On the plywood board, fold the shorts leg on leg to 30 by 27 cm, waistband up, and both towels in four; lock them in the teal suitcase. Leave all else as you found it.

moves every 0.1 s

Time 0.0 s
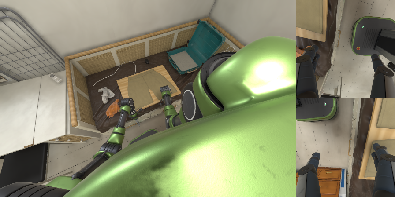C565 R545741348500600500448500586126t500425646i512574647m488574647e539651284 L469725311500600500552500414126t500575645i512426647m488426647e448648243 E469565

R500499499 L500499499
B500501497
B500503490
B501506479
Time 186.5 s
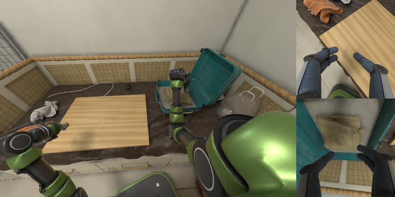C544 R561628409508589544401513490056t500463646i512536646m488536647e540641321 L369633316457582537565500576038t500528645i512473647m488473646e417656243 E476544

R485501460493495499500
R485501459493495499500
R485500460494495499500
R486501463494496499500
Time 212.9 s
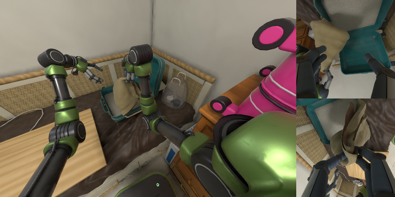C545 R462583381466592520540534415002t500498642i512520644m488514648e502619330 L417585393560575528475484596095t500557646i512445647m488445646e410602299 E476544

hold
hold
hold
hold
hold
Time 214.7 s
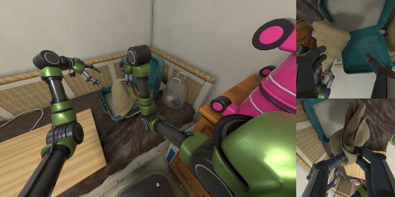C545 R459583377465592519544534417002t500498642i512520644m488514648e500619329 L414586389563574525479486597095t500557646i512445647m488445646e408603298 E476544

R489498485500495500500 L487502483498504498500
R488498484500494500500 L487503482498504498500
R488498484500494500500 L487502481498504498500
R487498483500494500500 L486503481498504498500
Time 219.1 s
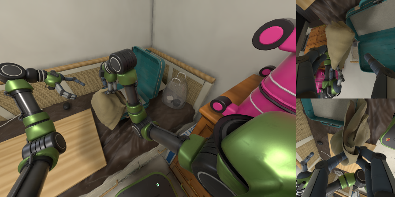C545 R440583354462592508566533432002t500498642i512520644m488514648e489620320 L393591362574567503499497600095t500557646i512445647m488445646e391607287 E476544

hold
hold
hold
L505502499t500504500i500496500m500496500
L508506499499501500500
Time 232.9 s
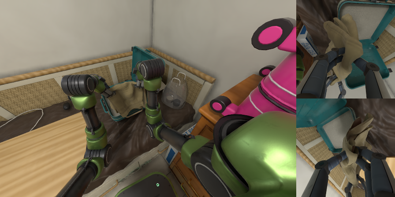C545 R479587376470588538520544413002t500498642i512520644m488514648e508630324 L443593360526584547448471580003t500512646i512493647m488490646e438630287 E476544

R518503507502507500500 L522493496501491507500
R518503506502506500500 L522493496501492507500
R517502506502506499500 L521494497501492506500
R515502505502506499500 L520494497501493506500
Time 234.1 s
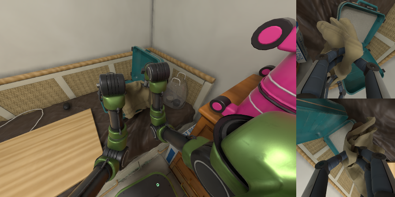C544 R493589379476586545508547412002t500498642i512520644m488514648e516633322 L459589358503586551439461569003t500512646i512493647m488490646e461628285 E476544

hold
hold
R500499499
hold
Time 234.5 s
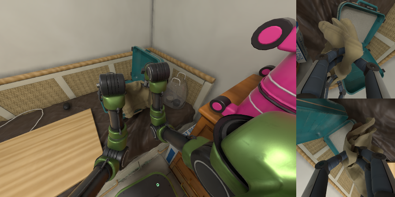C544 R494589379476586545508547412002t500498642i512520644m488514648e516633322 L459589358503586551439461569003t500512646i512493647m488490646e461628285 E476544

hold
hold
hold
hold
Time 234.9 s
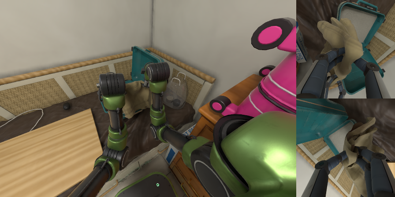C545 R491589381476586545508547412002t500498642i512520644m488514648e513633323 L457590359503586551439461569003t500512646i512493647m488490646e458628286 E476544

hold
hold
hold
hold
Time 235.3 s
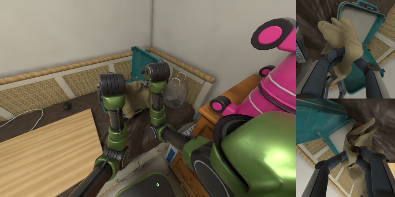C545 R491589381476586545508547412002t500498642i512520644m488514648e513633323 L457590359503586551439461569003t500512646i512493647m488490646e458628286 E476544

hold
hold
hold
hold
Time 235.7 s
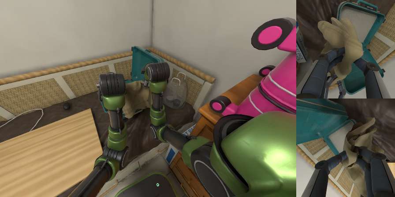C545 R491589381476586545508547412002t500498642i512520644m488514648e513633323 L457590359503586551439461569003t500512646i512493647m488490646e458628286 E476544

hold
hold
hold
hold
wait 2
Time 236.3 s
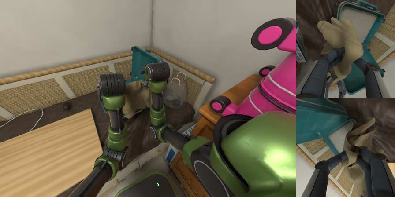C545 R491589381476586545508547412002t500498642i512520644m488514648e513633323 L457590359503586551439461569003t500512646i512493647m488490646e458628286 E476544

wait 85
R500499499
hold
hold
hold
hold
hold
hold
hold
hold
hold
hold
hold
hold
hold
hold
hold
hold
R500503499 L499503498
R499508499 L498508498501500500500
R499513499 L498512498501499500500
R499515498 L498514498
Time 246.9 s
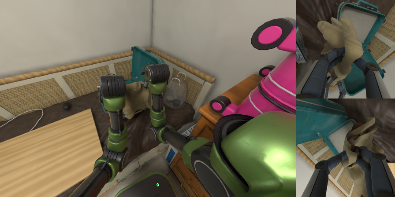C544 R493591379476586545508548412002t500498642i512520644m488514648e517634320 L459591358503586552439460569003t500512646i512493647m488490646e460629284 E476544

R499516498 L498515498
R498516498 L498516498
R498517499 L498516498501499500500
R498518499 L497517498
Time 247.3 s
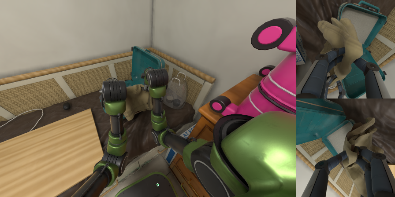C544 R493595379476586545508548412002t500498642i512520644m488514648e518638316 L459596358502585552439460568003t500512646i512493647m488490646e459633280 E476544

R498518499 L498517499
R498519499 L498518499501499500500
R498519499 L498518499
R498519500 L497519499501499500500
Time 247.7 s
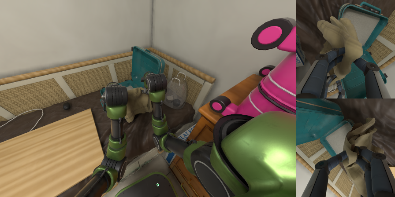C544 R492602379476586545508548412002t500498642i512520644m488514648e520643310 L458602358501585552438460567003t500512646i512493647m488490646e458637276 E476544

R498519500 L497518499
R497519500 L497518499501499500500
R497519500 L497518500501499501500
R497519501 L497519500
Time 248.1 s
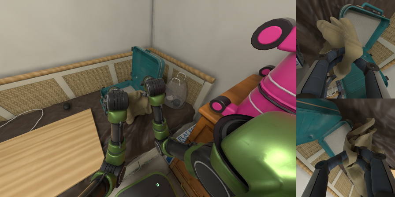C544 R492609380476586545508547412002t500498642i512520644m488514648e523646305 L458609358500585553438459567003t500512646i512493647m488490646e457641272 E476544

R497519502 L496519502501498501500
R496520504501500500500 L495519503
R494520507 L493518507501498501500
R491519511 L491519510501498501500
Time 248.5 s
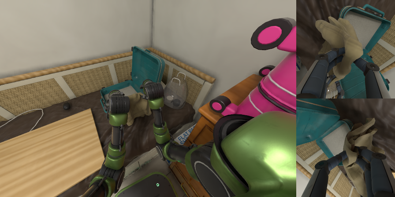C544 R490615381476586545508548413002t500498642i512520644m488514648e525649300 L456615359498585553437458565003t500512646i512493647m488490646e456644268 E476544

R489519515501500500500 L488519515501498502500
R486519519501499500500 L486519518501498502500
R485519522 L484519522501498502500
R483519524501499500500 L483518524501498501500
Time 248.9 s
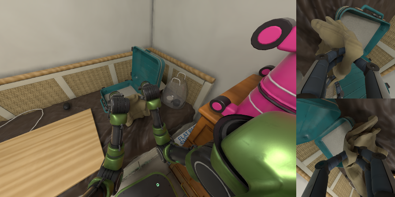C544 R487621386475586545508548413002t500498642i512520644m488514648e525650299 L453621364496584554437456564003t500512646i512493647m488490646e454645266 E476544

R483518526 L482518526502498501500
R482517527502499500500 L481517526502498501500
R482517527 L482517526502498502500
R482516526 L482517525501498502500
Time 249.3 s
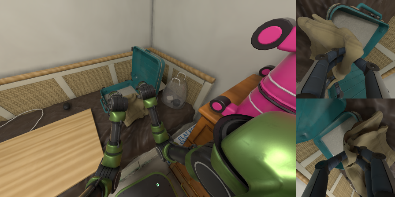C544 R481627394475585545509549413002t500498642i512520644m488514648e524649300 L448627373493584554436455562003t500512646i512493647m488490646e451644267 E476544

R483516525501499500500 L483516525501498502500
R484516524 L482515524
R484515524501499500500i500486495 L482514525501499501500
R483514524501499500500 L483513525
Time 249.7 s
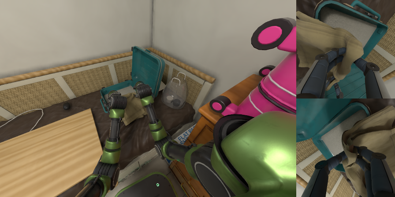C544 R475633404474585546511549414002t500498642i512520644m488514648e523648303 L441633382490583554436453561003t500512646i512493647m488490646e449643270 E476544

R483514524501499500500 L483513525501499501500
R483514525501498500500 L483512525501499501500
R484513525 L483512525501500502500
R484513525 L482511524501500502500
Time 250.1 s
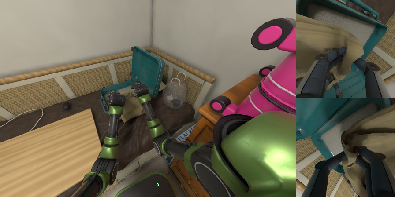C545 R467639413474585545513550414002t500498642i512520644m488514648e517646307 L433638391489583554436452560003t500512646i512493647m488490646e445641275 E476544

R484512524501499501500 L483511524
R484513524502499501500 L484510524
R485512523 L484511523501499501500
R485513523501499500500 L484510522
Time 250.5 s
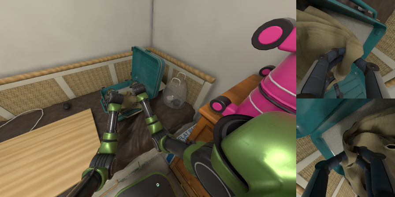C545 R462643421473585546513550415002t500498642i512520644m488514648e515643311 L428642399488583555437451560003t500512646i512493647m488490646e443638279 E476544

R486512522501499500500 L485510521501499502500
R486512521501499500500 L486510521
R487512520502499500500 L487510520
R487512520 L487509519501500501500
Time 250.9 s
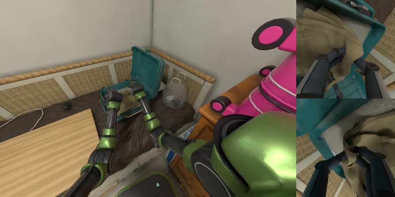C545 R457648428472584546514551415002t500498642i512520644m488514648e513639315 L423646407486582555437450559003t500512646i512493647m488490646e441634283 E476544

R488511519 L487509518
R488511518501499499500 L488508518
R488511517 L488508517501500501500
R489511517502499500500 L488508517
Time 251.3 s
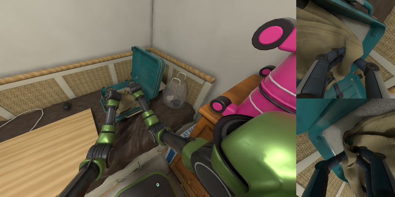C545 R453652434472584546516552416002t500498642i512520644m488514648e511635319 L419649413485582555438449559003t500512646i512493647m488490646e439630287 E476544

R489510517 L489508516
R490510516 L489507516
R490509515 L490507515501500501500
R491509514501500499500 L490506514
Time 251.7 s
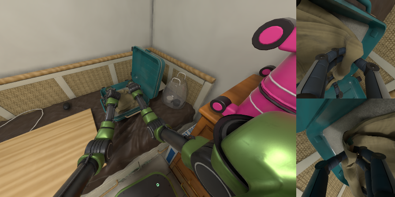C545 R450655440471583547516553417002t500498642i512520644m488514648e509631323 L416652418485582555438448559003t500512646i512494647m488490646e438625291 E476544

R491508514 L491506513
R492508513 L491505512
R492508512501499500500 L491505511501499500500
R493508510 L492504510
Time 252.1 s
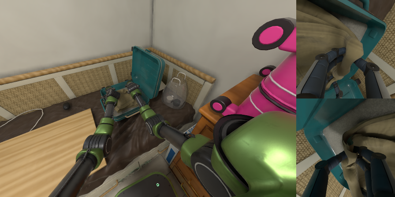C545 R447659444472583548516553417002t500498642i512520644m488514648e506626327 L413655423484582556439448559003t500512646i512494647m488490646e437620295 E476544

R495504507 L495503507
R498502504501500500500 L497500503501500500500
L499499500
hold
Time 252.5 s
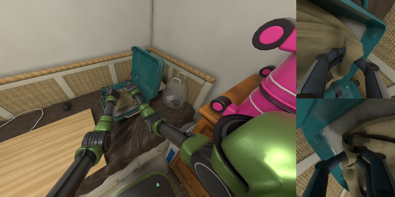C545 R445660446471583548517554417002t500498642i512520644m488514648e505624328 L412656425483581556438447559003t500512646i512494647m488490646e436617297 E476544

hold
hold
R500500500 L500499499501500500500
R498502502 L499501500
R497503504501501500500 L499503501502500501500
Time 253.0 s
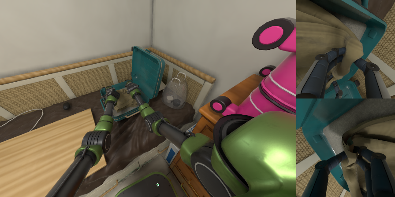C545 R445661447471583548517554418002t500498642i512520644m488514648e505623329 L412656425483581556438447558003t500512646i512494647m488490646e436617297 E476544

R496505506 L499504502503500501500
R496505507502501500500 L499505503
R496506507 L499505503503500500500
R496507507502500500500 L498505503503500500500
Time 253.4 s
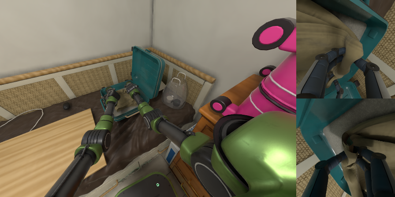C545 R444663449471582550516555418002t500498642i512520644m488514648e504620331 L411658427483579558439445557003t500512646i512494647m488490646e436615298 E476544

R496506507 L498506503503500501500
R496506507 L498505503503500501500
R497505507502501500500 L499505503503500501500
R498504506 L499504502
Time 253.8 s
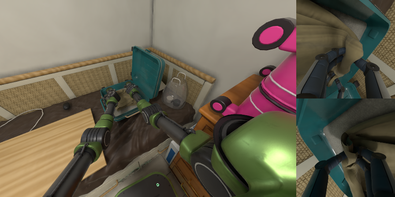C545 R442665452471581551516556419002t500498642i512520644m488514648e502612335 L411661429482577561440443555003t500512646i512494647m488490646e436613299 E476544

R498504503e492468514 L499503501502500500500
Re494475510 L500501500
R500500498500500500500
hold
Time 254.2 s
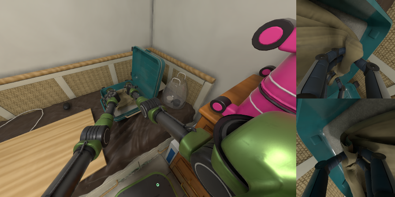C545 R441667454471581551516557419002t500498642i512520644m488514648e499604338 L411662429482577561440442555003t500512646i512494647m488490646e436610301 E476544

hold
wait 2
Rt500516490i500489497m500476489 Lt500475485i500519490m500518491
R501497497t500494500i500503500m500496496e501507498 L499497498t500496496i500497499m500498499
R501496497t500467504i500518502m500521499 L499496498t500523500i500476501m500474501
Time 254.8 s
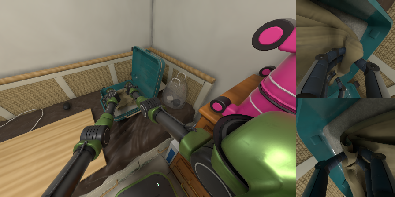C545 R441667454471581551516557419003t500497642i512520645m488514648e499604338 L411662429482577561440442555004t500512645i512493646m488489646e436610301 E476544

R502496497t500461504i500524502m500525499 Lt500531500i500469501m500471501
R501494496t500461501i500524501m500531499 L500496497t500536500i500468500m500469500
R502495496t500479499i500521500m500518499 Lt500519499i500477499m500482499
R502497495t500492499i500519500m500511499 Lt500507500i500488499m500491499
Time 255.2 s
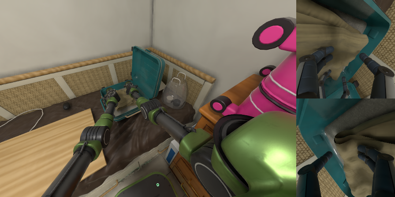C545 R441665454471581551516557419067t500455645i512539646m488541647e500606337 L410661429482577562440442554070t500546645i512460647m488458647e436611300 E476544

R502498496i500516500m500507499 L500497498t500499500
R502498496i500515500 L500497498i500499500
R502498496t500501500m500505500 L500496498
R502498496m500503500
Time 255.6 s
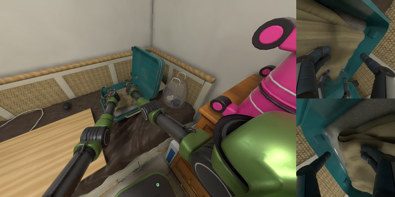C545 R441664454471581551516557419075t500454645i512546646m488546646e500608337 L410660429482577562440442555073t500546645i512456647m488455647e436612300 E476544

R502498496i500511500 L500496498m500501500
R502498496m500501500
R502498496i500508500m500498500 L500496498
R501497496i500507500m500497500
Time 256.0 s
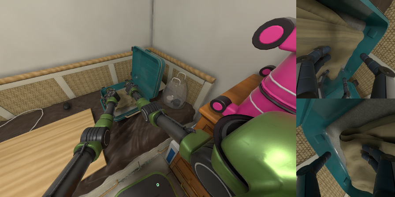C545 R441663454471581551516557419076t500454645i512548647m488548646e501610336 L410660429482577562440442555073t500545645i512456647m488456647e436612300 E476544

R501497496i500506500 L500496498
R501497496i500504500
R502496496i500503500 L500496498
R502496497i500502500
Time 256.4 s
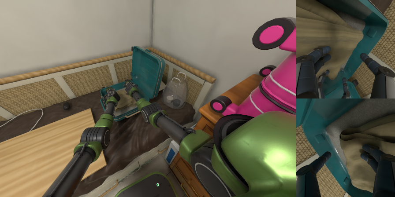C545 R441662453471581551516557419076t500454645i512549647m488545646e501611335 L410659429482577562440442555073t500545645i512456647m488456647e436612300 E476544

R502495497i500501500 L500496498
R501495498i500499500
R501495498 L500496498
R501495498i500498500
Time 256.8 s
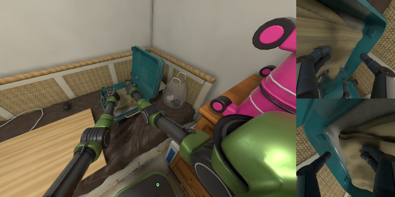C545 R442662453471581551516557419075t500454645i512549647m488545646e501612335 L410658429482577562440442555073t500545645i512456647m488456647e436613299 E476544

R501494498i500497500 L500497498
Ri500496500
hold
hold
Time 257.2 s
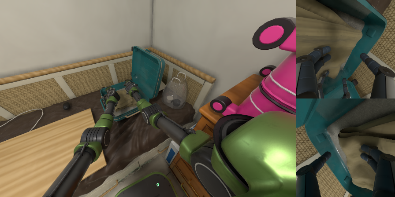C545 R442661453471581551516557419073t500454645i512545647m488545646e502613334 L410658429482577562440442555073t500545645i512456647m488456647e436613299 E476544

L500498498
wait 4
R502497496 L499498496
hold
L499498496
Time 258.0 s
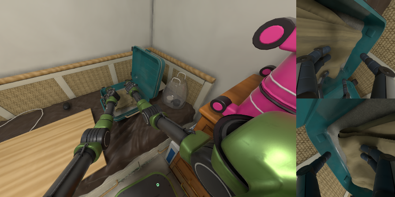C545 R442660452471581551516557419073t500454645i512545647m488545646e502614334 L410658429482577562440442555073t500545645i512456647m488456647e436613299 E476544

hold
hold
hold
R501487497 L500488497499500500500
R502476495499500500500 L500478495498501500500
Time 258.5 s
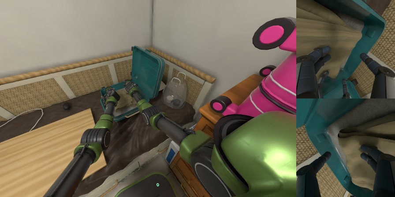C545 R442660452472581551516557419073t500455645i512545647m488545646e502614334 L410657429482577561440442555073t500545645i512456647m488456647e436614299 E476544

R503464492498501499500 L500467491496502500500
R505458490 L501461488495503499500
R506455487497501498500 L501457485494504499500
R508453484497501498500 L502456482493504499500
